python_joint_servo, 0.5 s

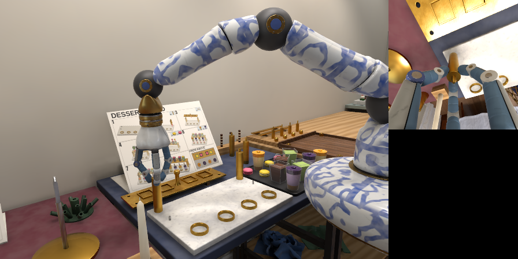R joints -44 51 8 67 -8 62 -166, 452 440 117, 1 0 -100, -79 -62 0, 19, tips 0 -17 146, 16 9 146, -15 9 146. Torso joints 525. Base. Camera -152 753 399, 78 -58 -22, -61 -79 -4
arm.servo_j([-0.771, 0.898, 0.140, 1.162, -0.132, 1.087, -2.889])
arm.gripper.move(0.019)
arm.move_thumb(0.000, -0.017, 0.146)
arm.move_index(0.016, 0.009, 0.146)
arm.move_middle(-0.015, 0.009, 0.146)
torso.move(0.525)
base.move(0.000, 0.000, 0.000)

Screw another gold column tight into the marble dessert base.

arm.servo_j([-0.898, 0.892, -0.094, 1.164, 0.071, 1.086, -1.967])
arm.gripper.move(0.004)
arm.move_thumb(0.000, 0.007, 0.131)
arm.move_index(-0.015, -0.008, 0.123)
arm.move_middle(0.014, -0.007, 0.124)
torso.move(0.524)
